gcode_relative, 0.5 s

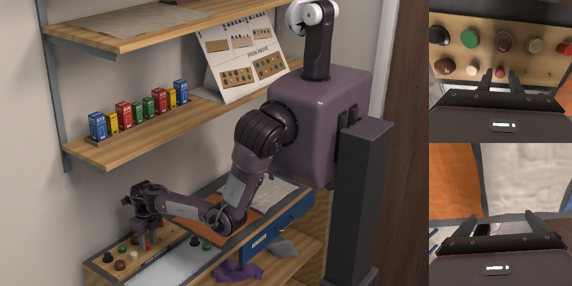R 392 -265 922, 0 0 -100, 0 -100 0, 110. L 526 230 861, 0 0 -100, 0 -100 0, 36. Base. Camera -575 1154 1966, 58 -68 -45, -76 -64 -1

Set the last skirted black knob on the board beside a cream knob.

T2 G91 G1 X-16.3 Y-21.3 Z39.7
